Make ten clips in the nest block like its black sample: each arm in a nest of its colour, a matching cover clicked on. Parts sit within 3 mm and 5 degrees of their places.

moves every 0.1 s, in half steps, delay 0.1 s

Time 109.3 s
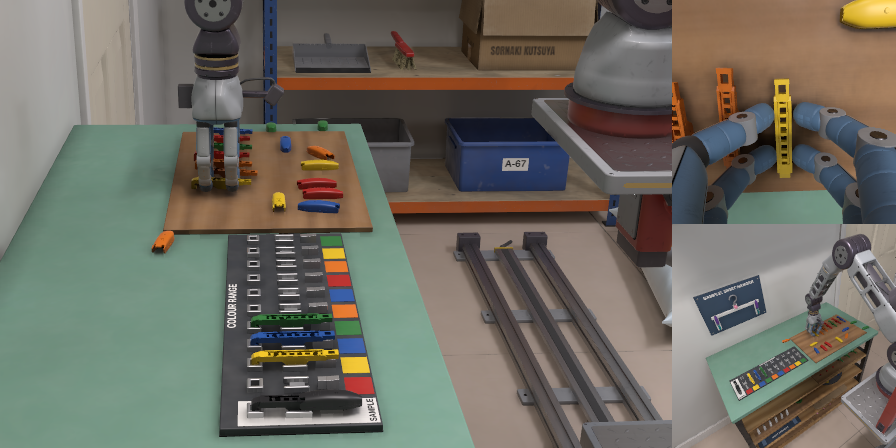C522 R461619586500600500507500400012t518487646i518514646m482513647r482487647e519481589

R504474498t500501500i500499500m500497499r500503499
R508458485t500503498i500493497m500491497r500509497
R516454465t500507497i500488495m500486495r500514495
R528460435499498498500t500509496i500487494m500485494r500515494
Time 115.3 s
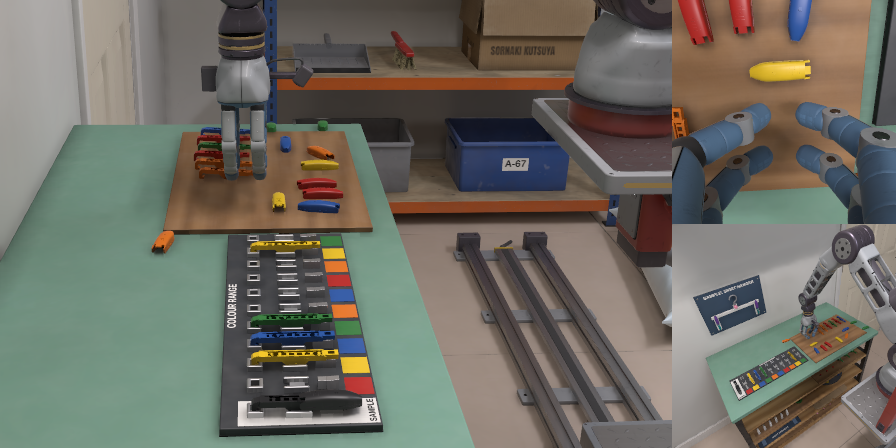C522 R472608572502600500505499400017t518483647i518517646m482517646r482483646e529472582

R467512590502504504500
R471516577502504504500
R479518555
R486518538
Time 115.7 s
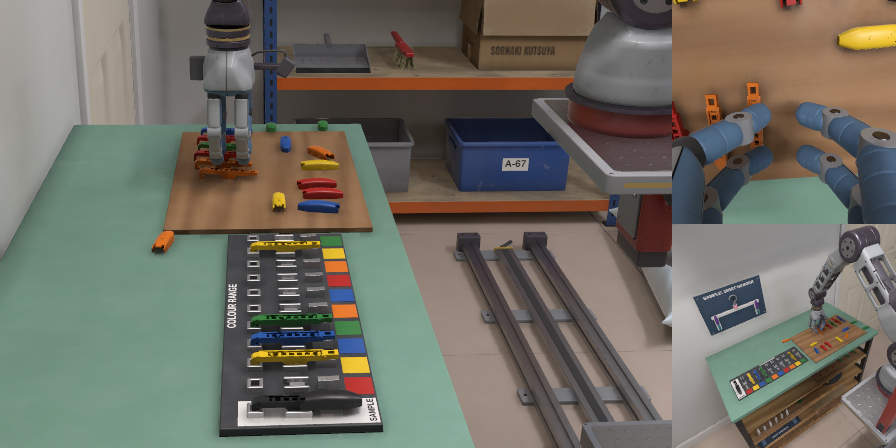C522 R465610591500600500502500400017t518483647i518517646m482517646r482483646e525475592

R493512517
R499504507500502500500
hold
R500500500
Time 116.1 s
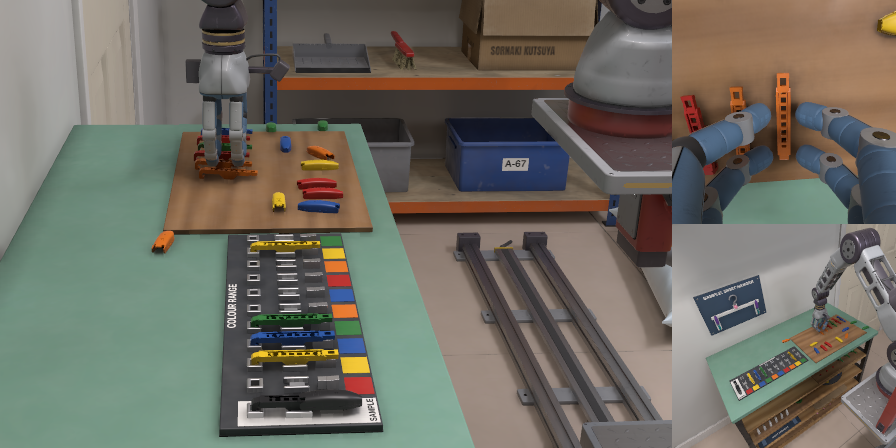C522 R463613596500600500502500400017t518483647i518517646m482517646r482483646e523477595

hold
hold
hold
R499500498
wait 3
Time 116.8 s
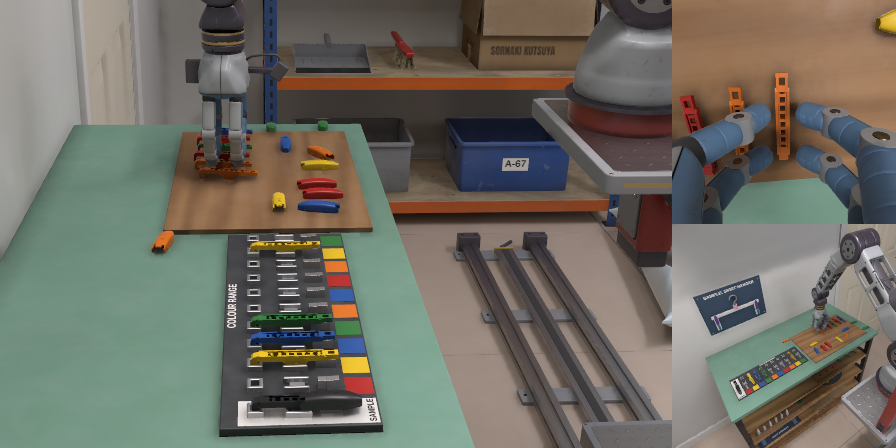C522 R463613596500600500501500400017t518483647i518517646m482517646r482483646e523477595

R502510499
R503520501
R501522502
R500518500
R500516500
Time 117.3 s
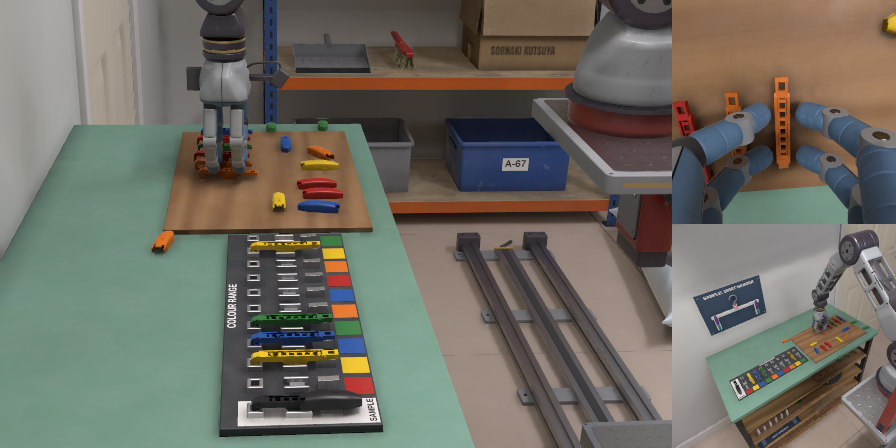C522 R463616596501600500501500400017t518483647i518517646m482517646r482483646e521479595

R500514500
R500508500
hold
hold
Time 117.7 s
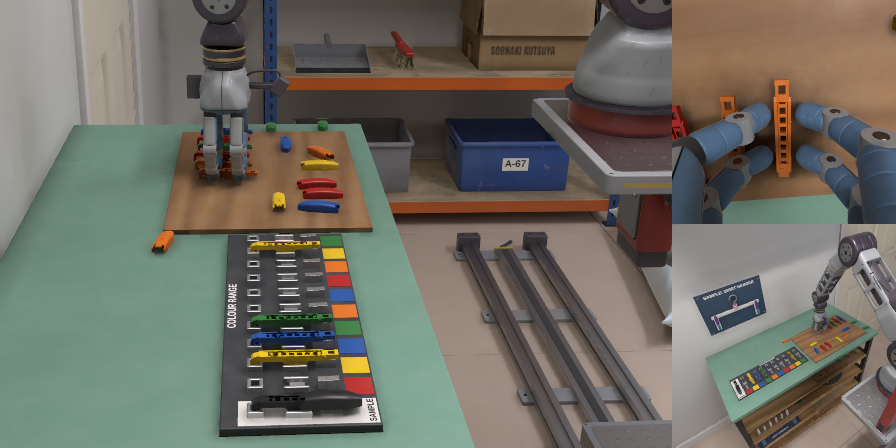C522 R463619596500600500501500400017t518483647i518517646m482517646r482483646e520480595

hold
R500502500t500504500i500497500m500497500r500503500
Rt500505500i500496500m500496500r500504500
Rt500505500i500496500m500496500r500504500
Rt500505500i500495500m500496500r500504500
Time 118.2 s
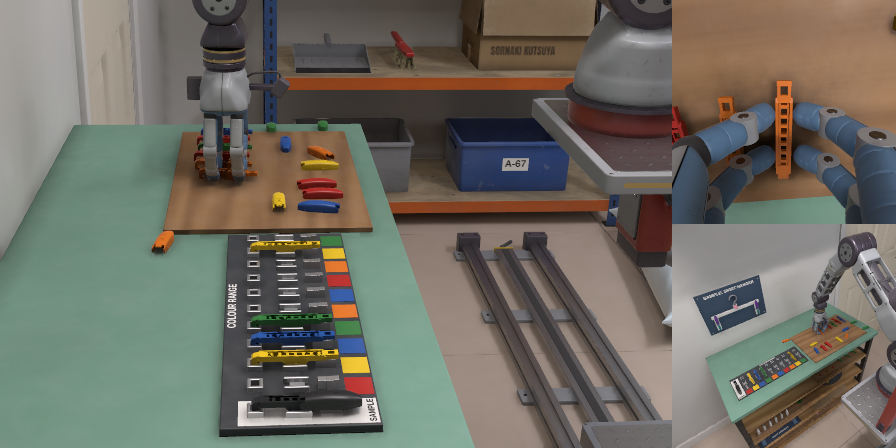C522 R463619596500600500501500400011t518487647i518514646m482514646r482486646e520480595

R500488500t500501500i500501500m500496500r500504500
R501474497t500502499i500498499m500499500r500501500
R505458484t500505498i500492497m500495498r500505498
R511454463t500509496i500487495m500490495r500510495
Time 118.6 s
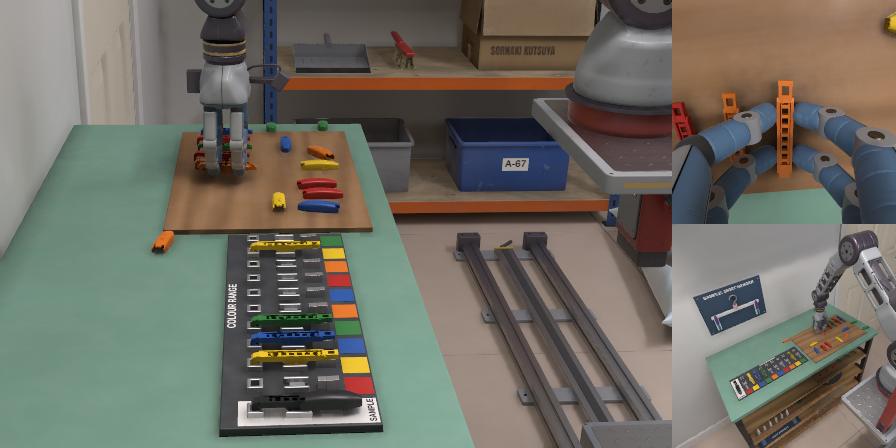C522 R463615595500600500501500400010t518489647i518514647m482513647r482487647e521479595

R518460433t500510496i500485494m500487494r500513494
R523476408500498500500
R529490394499498498500
R530496391499498498500
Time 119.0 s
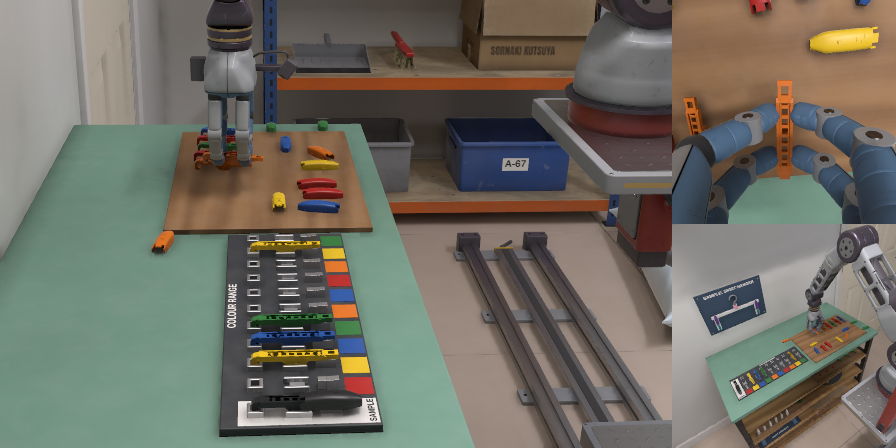C522 R467609581500600500502500400007t518489647i518513646m482512646r482488646e527473588

R528500392499498498500
R528500392499498498500
R528502392499498498500
R530500391499496498500
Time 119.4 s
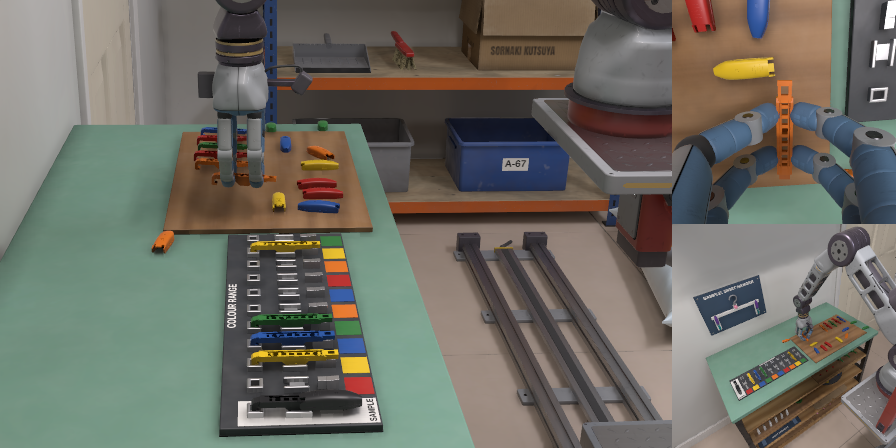C522 R473608559501600500503500400007t518489647i518513646m482512646r482488646e530472576

R528500392
R528500392499498498500
R528502392499498498500
R528500392499498498500
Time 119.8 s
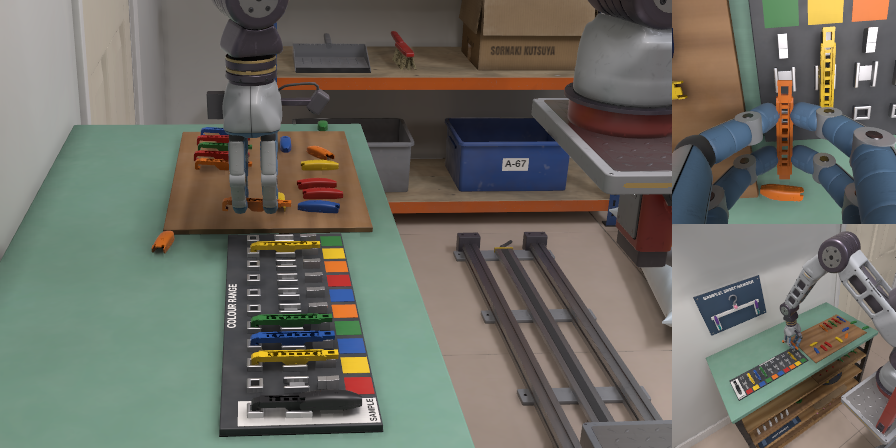C522 R479609536502600500505500400007t518489647i518513646m482512646r482488646e533473563

R529498394499498498500
R528500392499498498500
R528502392
R529506394499498498500
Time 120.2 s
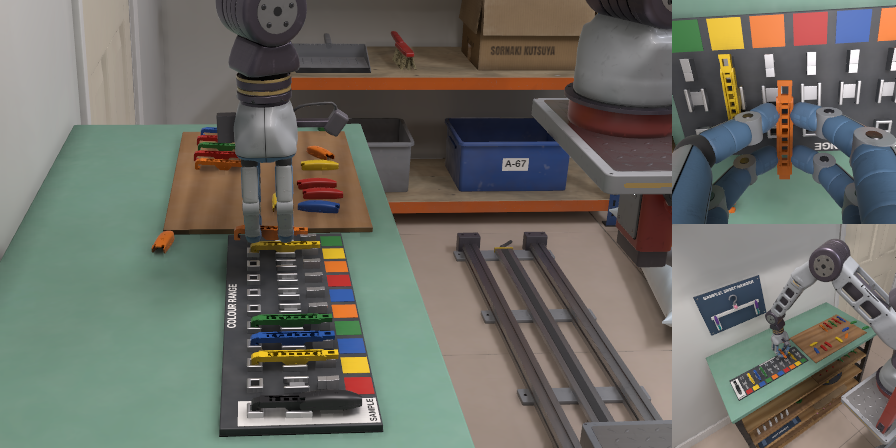C522 R485609514504600500506500400007t518489647i518513646m482512646r482488646e536475551

R526510404499496498500
R523516417
R516516438
R512516456
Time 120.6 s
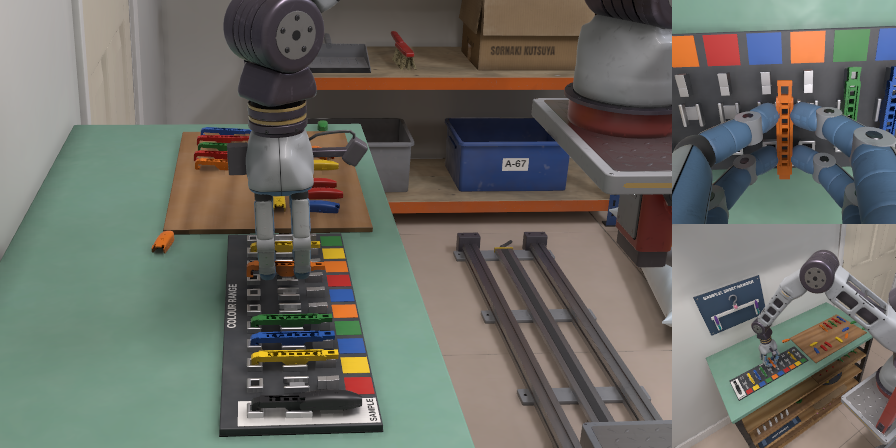C522 R491611496504600501508500400007t518489647i518513646m482512646r482488646e539481540

R505512479
hold
hold
hold
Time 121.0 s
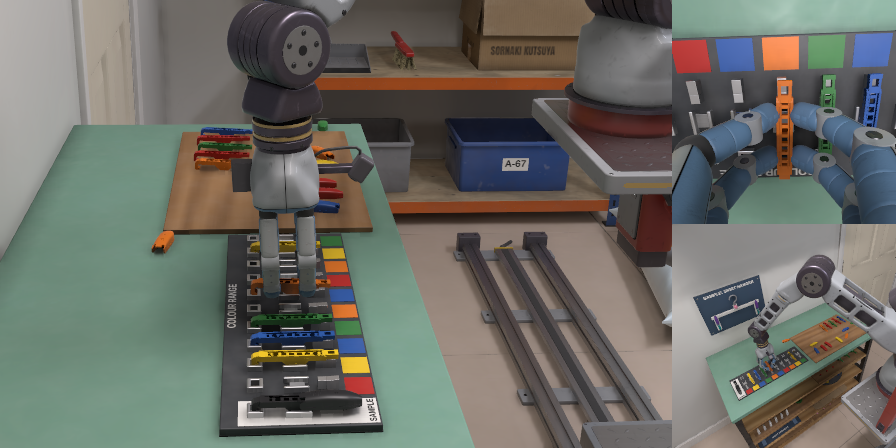C522 R492613492504600500508500400007t518489647i518513646m482512646r482488646e539483537

R500500500500498500500
hold
R500504500500498500500
R499514503499496498500
R499522503
